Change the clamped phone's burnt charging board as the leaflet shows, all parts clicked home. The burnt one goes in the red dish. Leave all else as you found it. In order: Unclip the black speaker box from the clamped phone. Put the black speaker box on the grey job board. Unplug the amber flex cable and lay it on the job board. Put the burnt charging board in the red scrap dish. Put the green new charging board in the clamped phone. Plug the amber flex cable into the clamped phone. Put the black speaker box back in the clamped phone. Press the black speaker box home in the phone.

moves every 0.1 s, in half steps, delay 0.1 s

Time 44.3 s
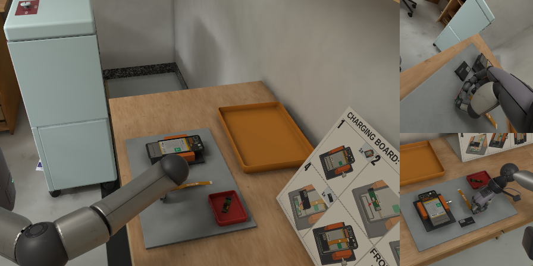C535 R472684440497600508474491596000t515529590i516547592m506537558r492534552e430643363

hold
Rm500500498r500500498
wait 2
R498496501
R499488503m500500499r500501499
R496462509
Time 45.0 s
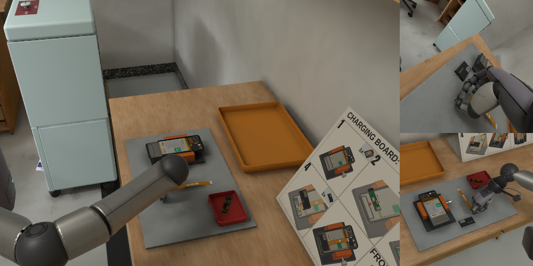C535 R472684440497600508474491596000t515529590i516547592m506537555r492534549e430643363

R492438521499500498500
R483434555e511472533
R472446591496500498500e519468554
R464466621e527470573
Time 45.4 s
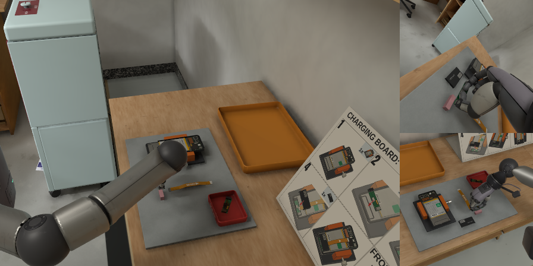C535 R471676444498600508474492596000t515529591i516547592m506537554r492535548e430640365

R459482639494500499500e528470586
R457494642
R457504640
R465518614497500499500
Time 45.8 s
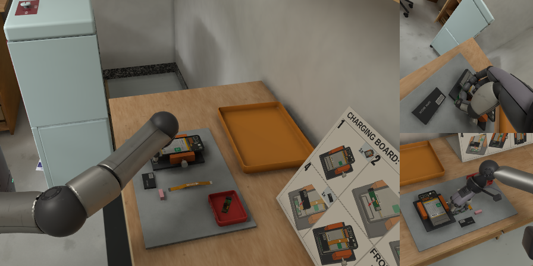C535 R465673465498600505474495596000t515529591i516547592m506537554r492535548e434636377

R473530582
R483526548
hold
hold
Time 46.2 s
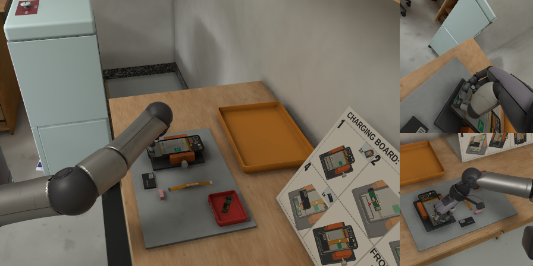C535 R462677478498600504474496596000t515529591i516547592m506537554r492535548e437634389

hold
R498500501
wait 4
R498500501
hold
hold
R498502501499504503500
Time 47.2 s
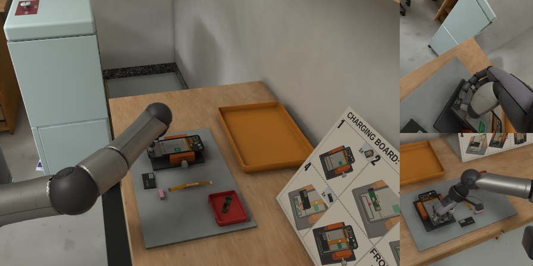C535 R462678478498600504474496596000t515529591i516547592m506537554r492535548e437634389

R499504503499506506500
R499506503499506506500
R499506503
R499506503
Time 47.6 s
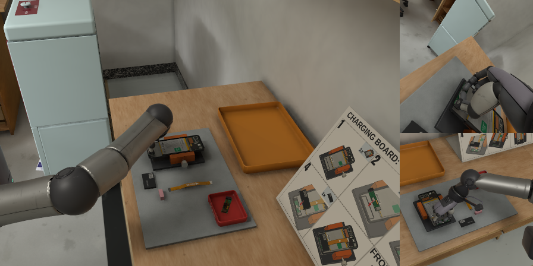C535 R462679478496600504476495597000t515529591i516547592m506537554r492535548e437635389

R498506501
R498510501
R498512501
R498514501
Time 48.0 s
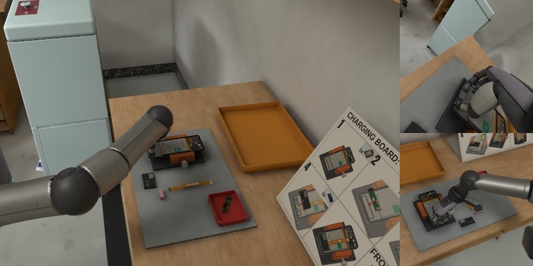C535 R462680479496600504477495597000t515529590i516547592m506537554r492535548e437635390

R498518501
R497522499
hold
R499520498
hold
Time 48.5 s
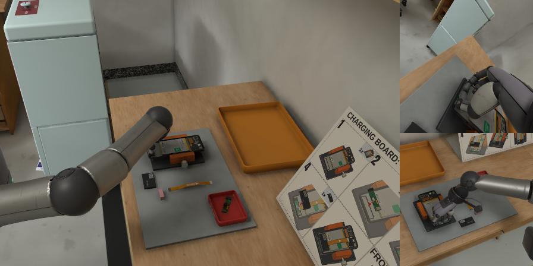C535 R462680479496600504477495597000t515529590i516547592m506537554r492535548e438635389

R500514500
R498508501
R498502501
R498498501
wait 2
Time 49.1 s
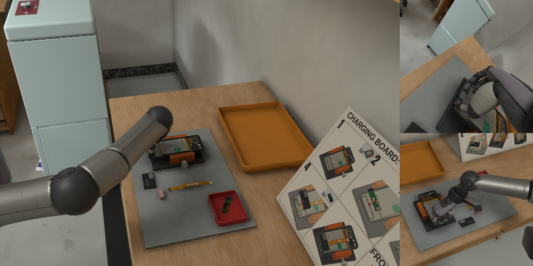C535 R462680479496600504477495597000t515529590i516547592m506537554r492535548e437635390

hold
R499496498t500502499i500498499
Rt500500499i500500499
R499494498t500498500i500502500
R498494501t500496500i500503500
R498492501t500495501i500504500
R497490502t500494501i499507500m500500502r500499502
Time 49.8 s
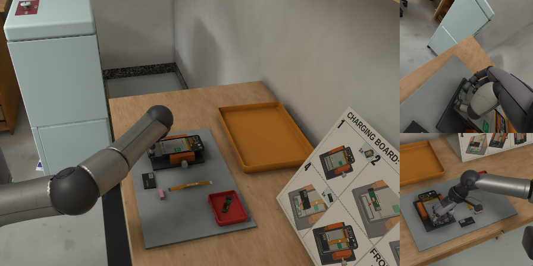C535 R462679478496600504477495597003t515527590i516549592m506537554r492535548e437635389

R498482501t500497500m500500505r500499504
R502476499r500499505
R517468485m499500505r500500505
R537466465499502498500m499500504
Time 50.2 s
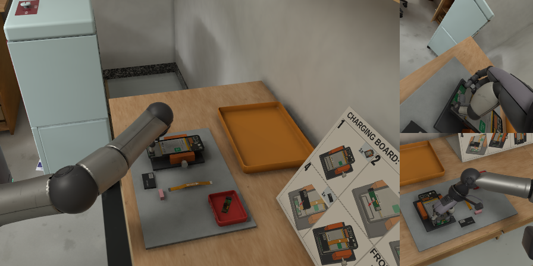C535 R462677478496600504477495597010t515523590i515555592m506537559r492534553e437634390

R562474440e499508479
R584484419498502497500e502518477
R597494407496502498500e505524481
R602498403495504496500e507524489
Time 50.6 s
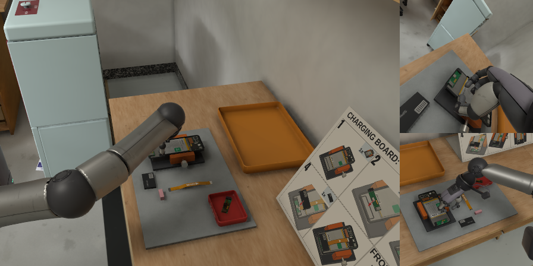C535 R472673469497600503478496597010t515523590i515555592m505537562r492534555e437634387

R602508403495504496500
R596520408495504496500
R570538431495502496500
R544552456
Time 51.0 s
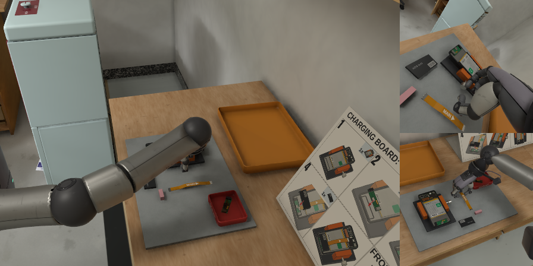C535 R488675454498600501480498598010t515523590i515555592m505537562r492534555e438638386

R519544481
hold
hold
hold
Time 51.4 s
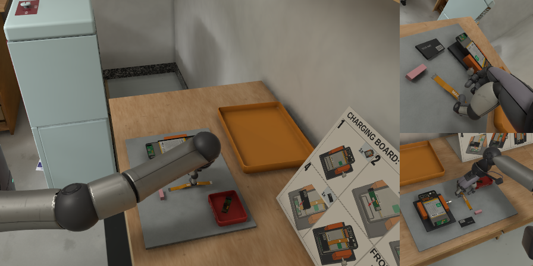C535 R492681450499600500480500598010t515523590i515555592m505537562r492534555e439642386

hold
hold
R499510503
R498522504
R498528504
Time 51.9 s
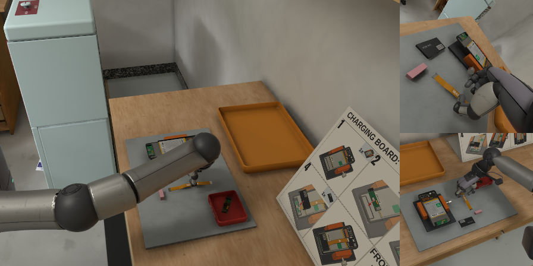C535 R492682450499600500480500598010t515523590i515555592m505537562r492534555e439642386

R497526502
R498520501
R498514501
hold
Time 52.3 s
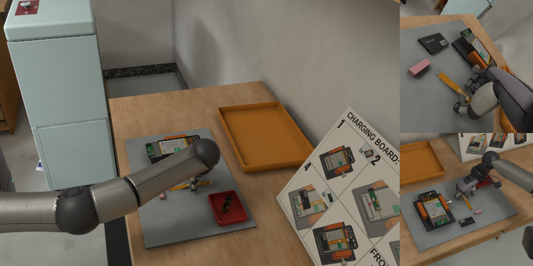C535 R492686450499600500480500598010t515523590i515555592m505537562r492534555e439643385

hold
hold
hold
Rt500504500i500495499
Rt500505500
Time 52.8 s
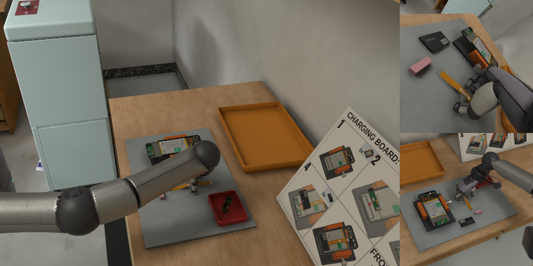C535 R492687450499600500480500598010t515523590i515555592m505537562r492534555e439644385

Ri501495499
Ri501495500
Ri501495500
Rt500501500
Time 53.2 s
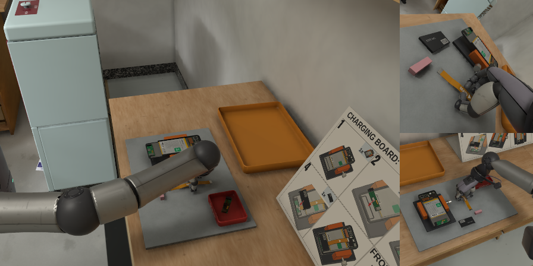C535 R492687450499600500480500598003t515528590i516550592m505537562r492534555e439644385

Rt500498500i500499500
Rt500501498i500498498m500500499r500500499
Rm500500497r500500497
Rt500504499i500496499
Rm500500497
Rm500500497r500500498
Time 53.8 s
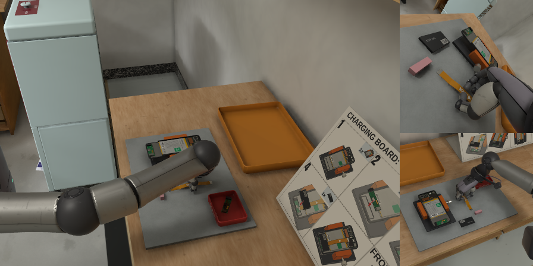C535 R492687450499600500480500598002t514528589i516547591m505537560r492534553e439644385

Rr500500498
Ri501497498m500500497r500500498
Rr500501498
hold
R498496501
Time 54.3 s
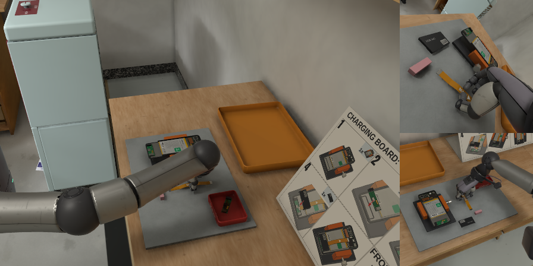C535 R492687450499600500480500598001t514528590i516547591m505537555r492535550e439644385

R497490502
R498466504
R493440511
R482424535
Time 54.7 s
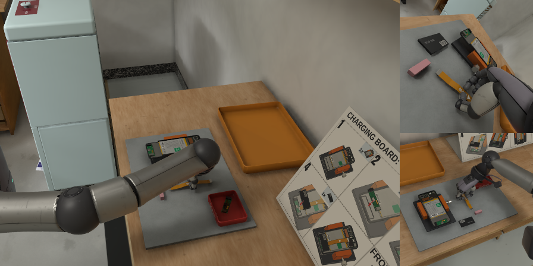C535 R492685450499600500480500598001t514528590i516547591m505537555r492535549e439643385

R469426564
R455446591
R448470610e500482549
R443488620
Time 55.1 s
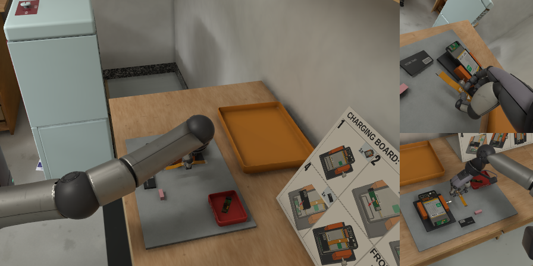C535 R487674460499600500480500598001t514528590i516547591m505537555r492535549e438638390

R442500619
R452510601502498499500
R464518574
R478518544
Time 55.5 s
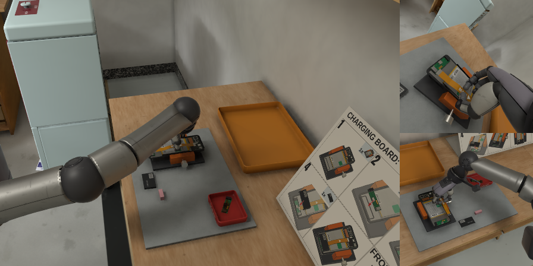C535 R480674477500600500479500598001t514528590i516547591m505537555r492535549e439636399

hold
hold
hold
hold
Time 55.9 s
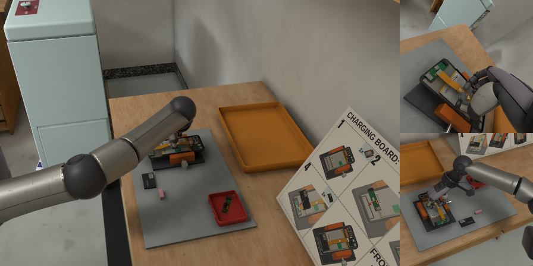C535 R478677481500600500479500598001t514528590i516547591m505537555r492535549e439637402

R498502501495504496500
R498506501490508492500
R497508502490508492500
R497508502
hold
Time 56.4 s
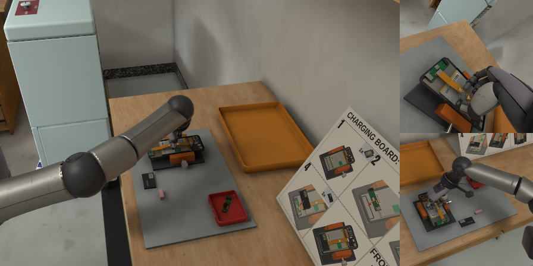C535 R478677481502600497482504598001t514528590i516547591m505537555r492535549e438635402

R498504501499500498500
R498506501
R497510499
R498512501
